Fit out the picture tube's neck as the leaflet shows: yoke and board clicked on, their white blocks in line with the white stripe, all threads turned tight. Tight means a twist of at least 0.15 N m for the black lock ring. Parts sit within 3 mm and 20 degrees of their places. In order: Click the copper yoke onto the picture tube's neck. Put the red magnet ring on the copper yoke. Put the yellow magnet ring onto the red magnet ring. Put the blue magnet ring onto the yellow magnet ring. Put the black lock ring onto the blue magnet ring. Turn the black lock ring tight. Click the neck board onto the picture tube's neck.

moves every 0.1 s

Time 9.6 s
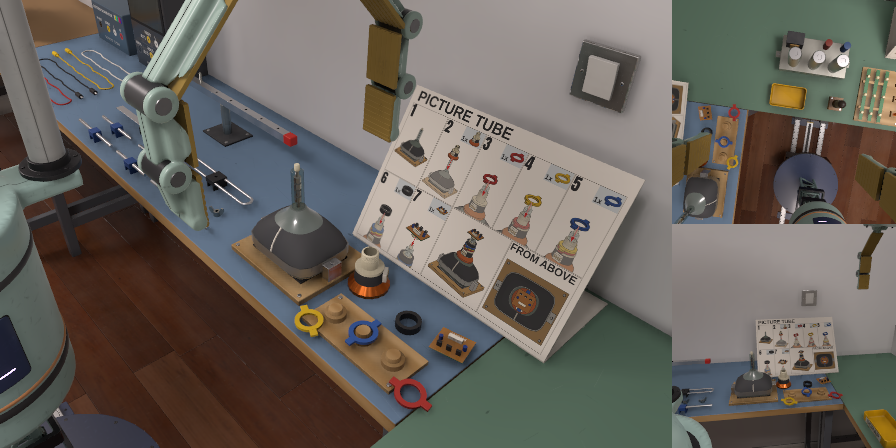C536 R492561352500600500426500433176e398417391

hold
B496500504
B487500513
B473500525
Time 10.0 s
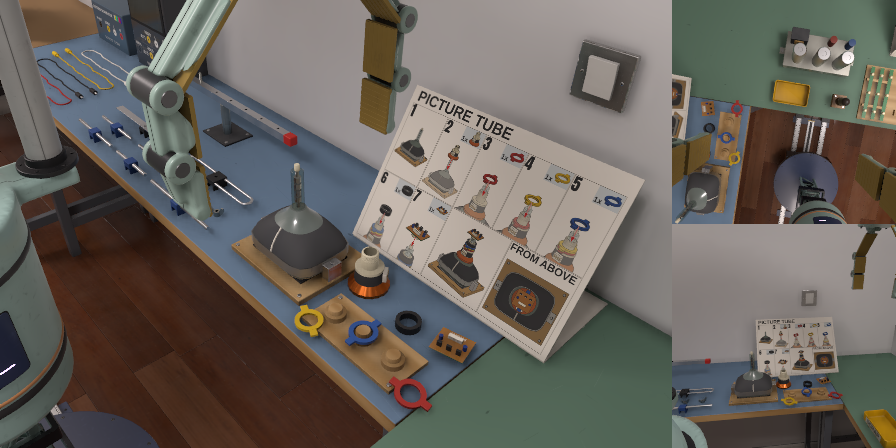C536 R491561358500600501428500431176e397417394

B460501536
B451503546
B445504552
B442506555
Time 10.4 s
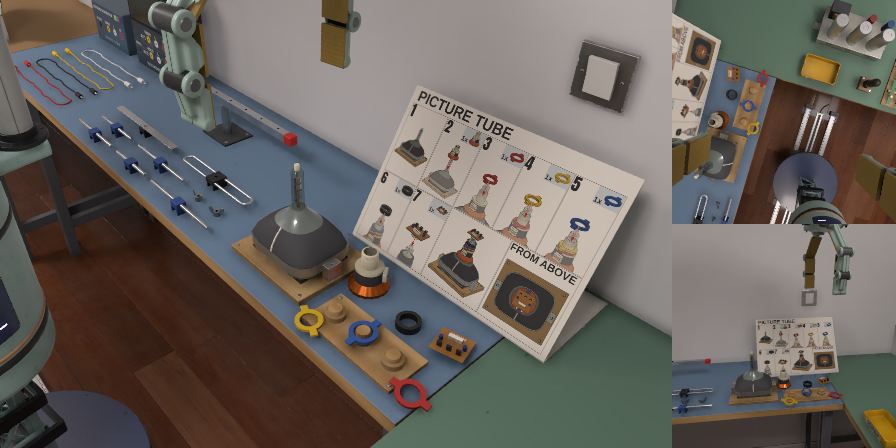C536 R483561395499600500438499421176e386417415

B443510554
B447511551
B454511544
B465511535
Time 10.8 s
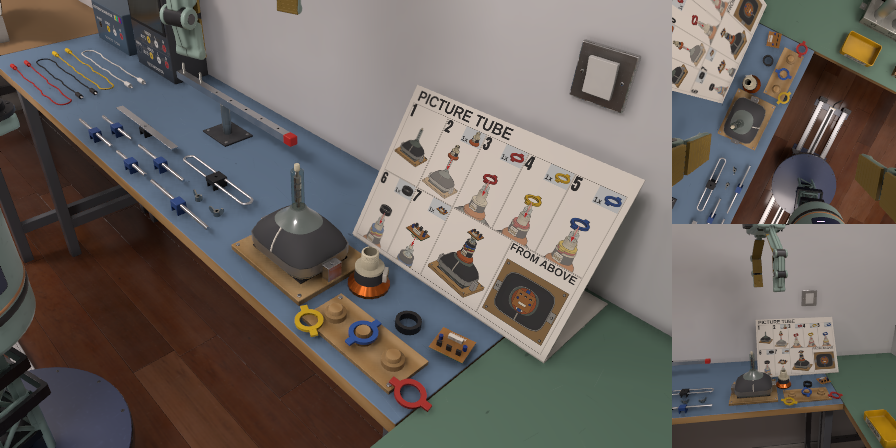C536 R472561434500600499451499413176e371417440

B476508524
B489503512
hold
hold
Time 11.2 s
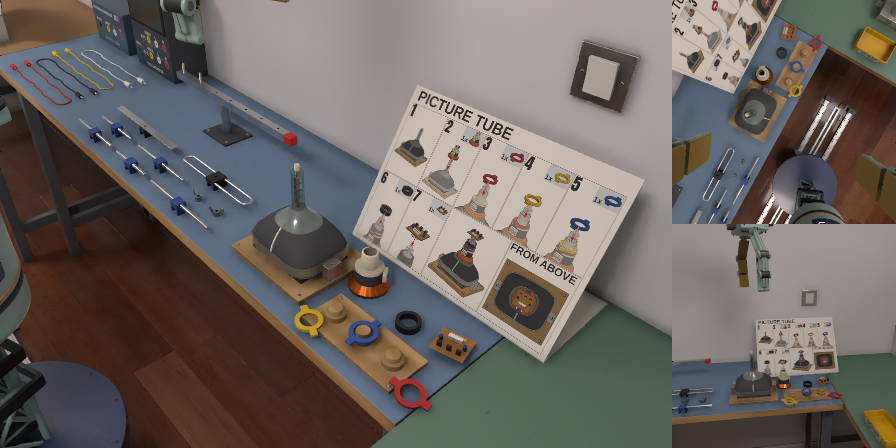C536 R469561442500600499453499412176e366417448

hold
hold
hold
R505509500500498500500
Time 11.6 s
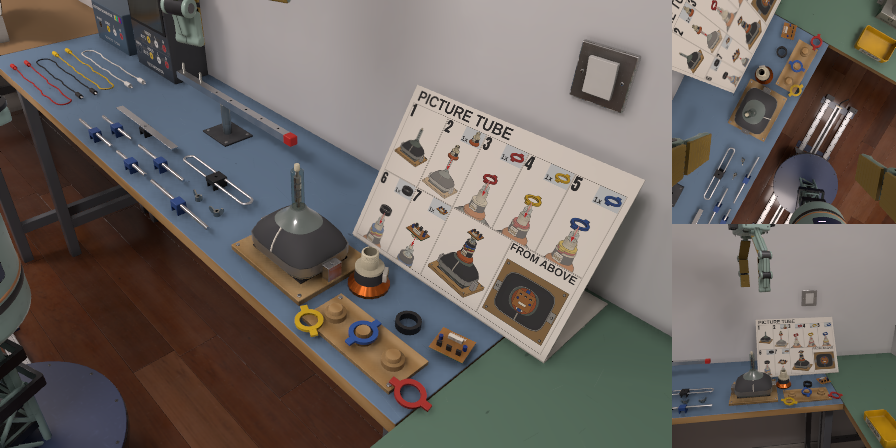C536 R469561442500600500454500411176e367417447

R512520501500495500500
R521535502500492500500
R527545503500489500460
R530551503500487500460
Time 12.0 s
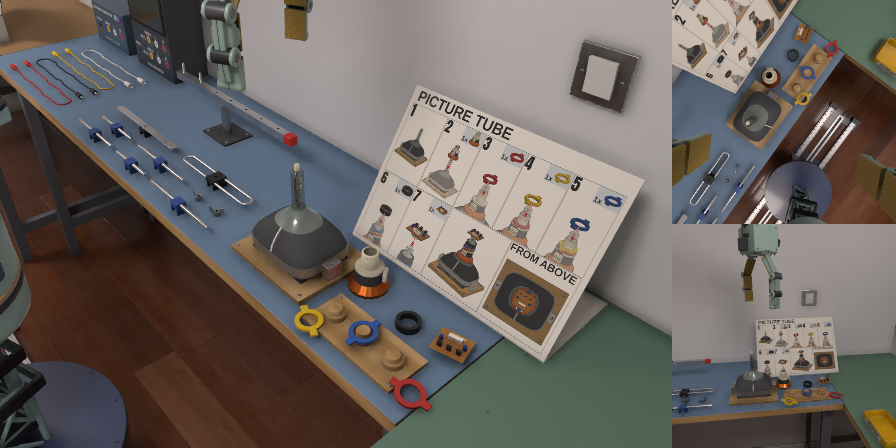C536 R479578443499600500466500406176e382422447

R531552503500487499460
R530551503500487498460
R530551503500488498460
R531551502500488498460
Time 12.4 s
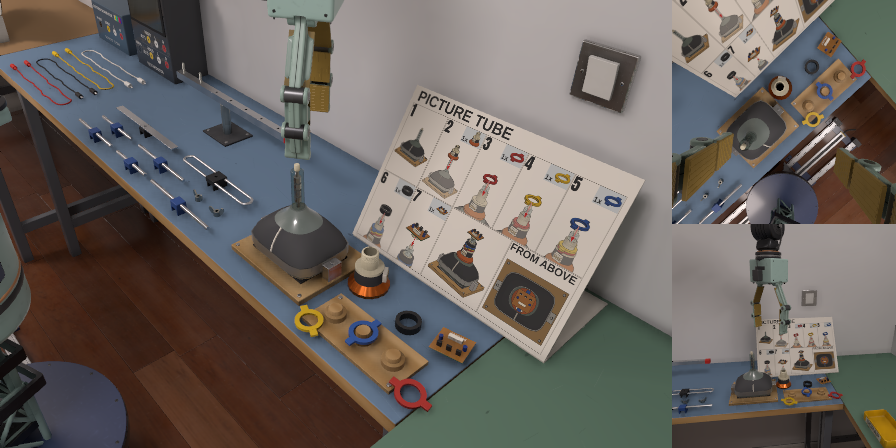C536 R492600444497600500485500401126e406433447

R531551502500487497460
R531551503500487497460
R530551503500488497460
R529549503500488497461
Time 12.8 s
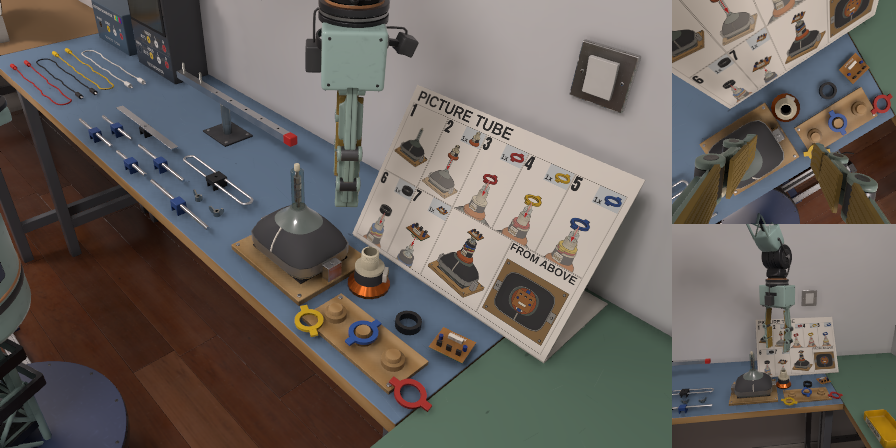C536 R505623446498600500505500400068e427447447

R525545503500489498500
R522541502500491498500
R517539502500492497500
R511530501500494497500
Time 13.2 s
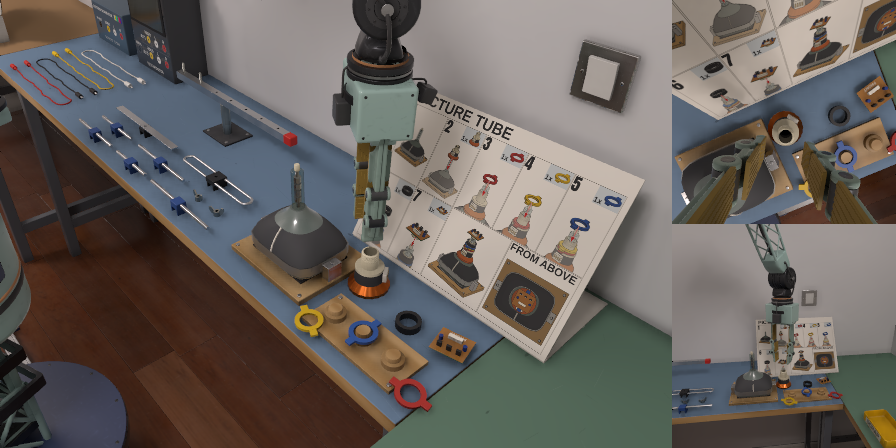C536 R514641446498600500518500402051e443461447

R505520501500497498500
R501509500
hold
R500499500
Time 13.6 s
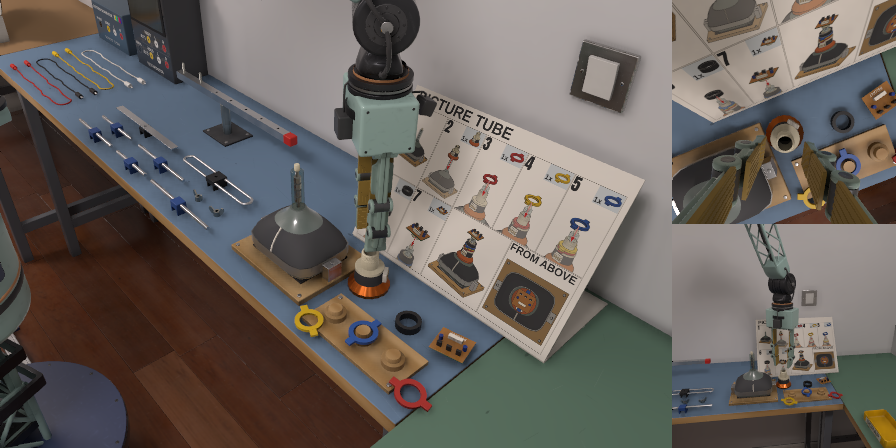C536 R515644447499600500520500402051e446464448

hold
hold
hold
R500500499
hold
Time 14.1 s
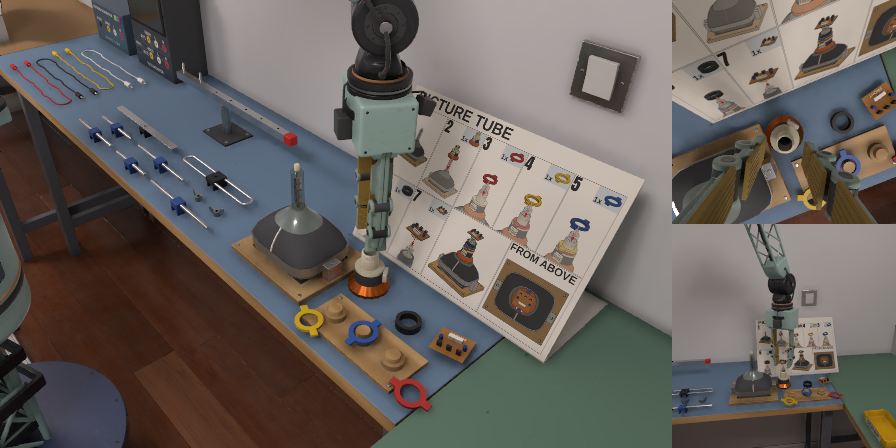C536 R515644446500600500520500402051e446464447

hold
hold
R500505500
R501511499
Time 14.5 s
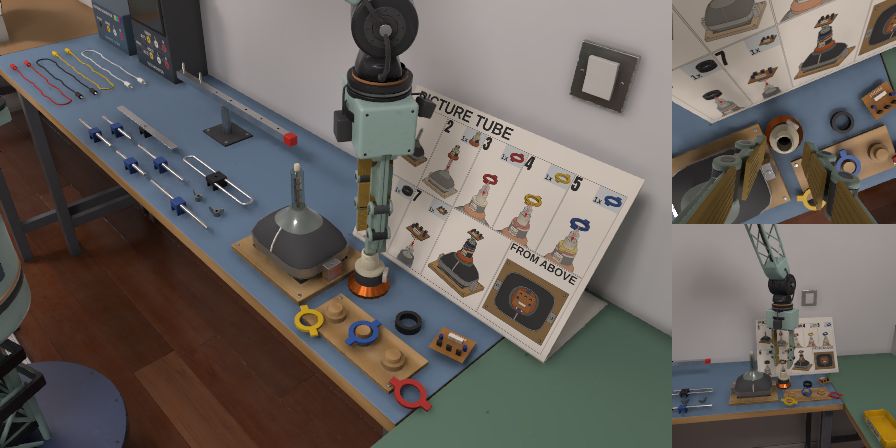C536 R515646446500600500520500402051e446465447

R501517499
R501520499
R501521500
R500519500
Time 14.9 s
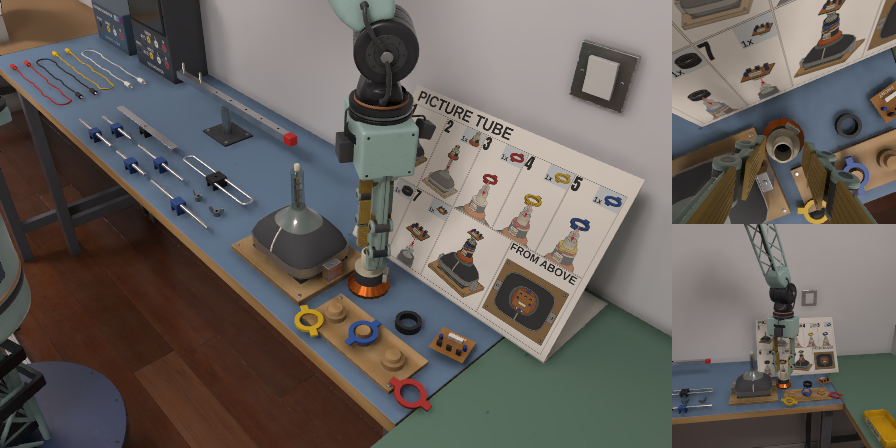C536 R515654446499600500520500402051e451470447

R499515500
R500510500
R500505500
hold
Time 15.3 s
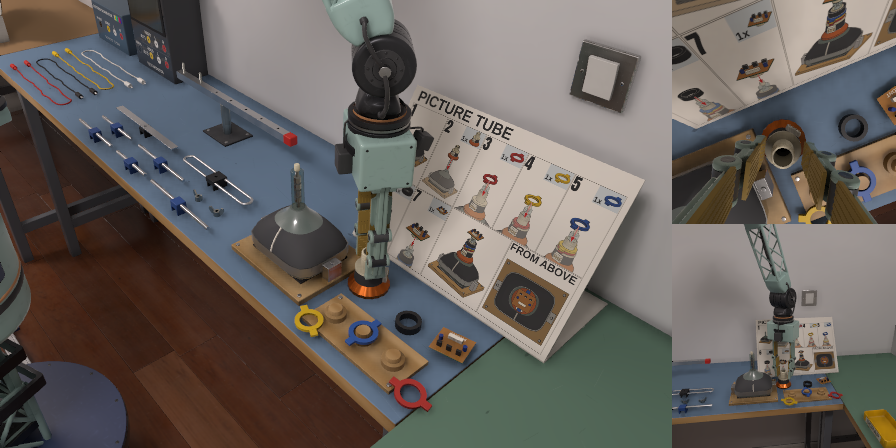C536 R515658446500600500520500402051e454473447

hold
R500499500500499499467
hold
R500500500500500500500
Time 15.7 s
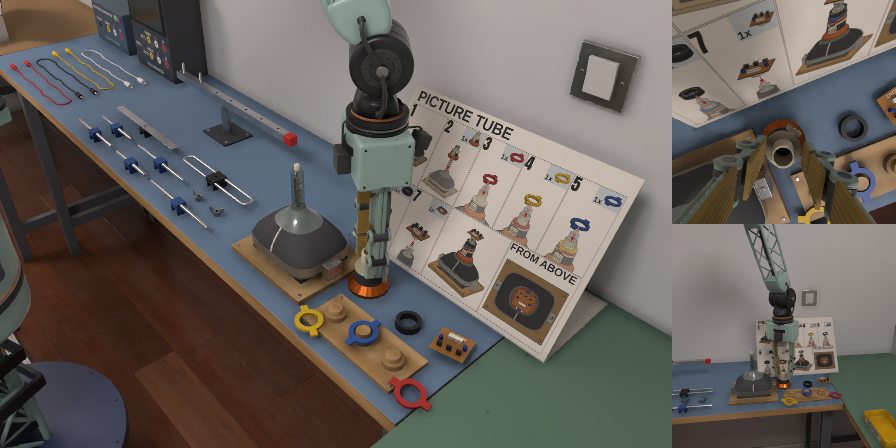C536 R515658446500600500521500402043e453473447

hold
hold
hold
hold
hold
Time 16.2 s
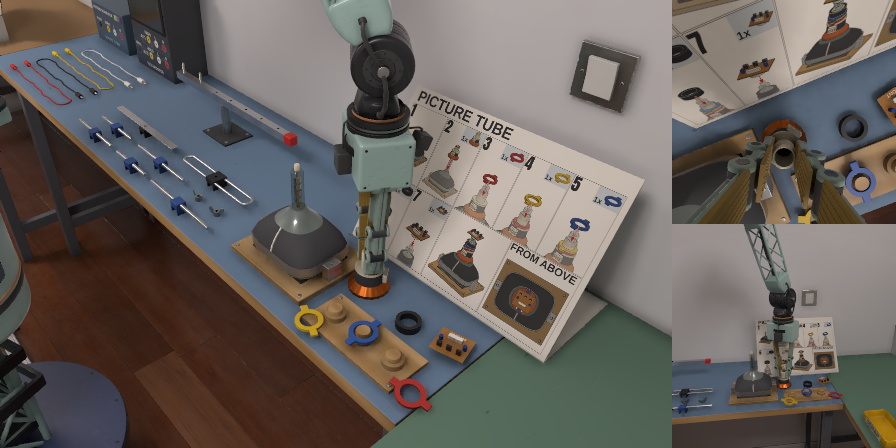C536 R515658446500600500520500402028e453473447

R500493500500501500500
R500485500500504500500
R498476501500512500500
R497471502500522500500
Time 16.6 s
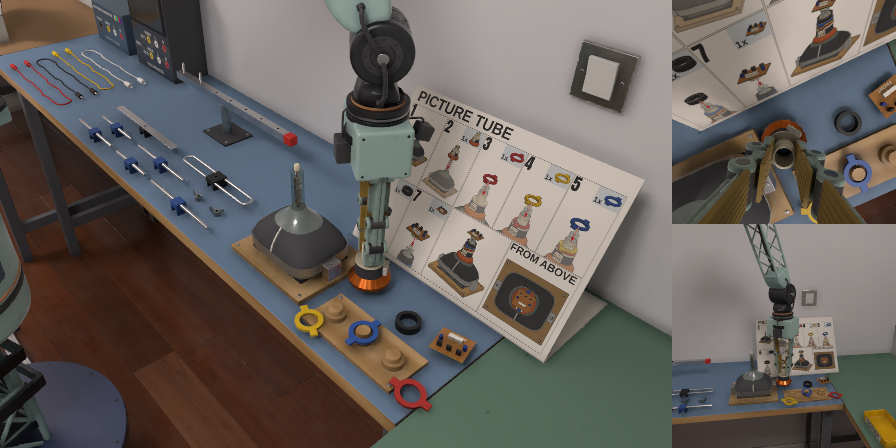C536 R515653446501600500511500401028e450469447

R493466504500529501500
R490462506500534501500
R487462508500536501500
R485462509501536501500
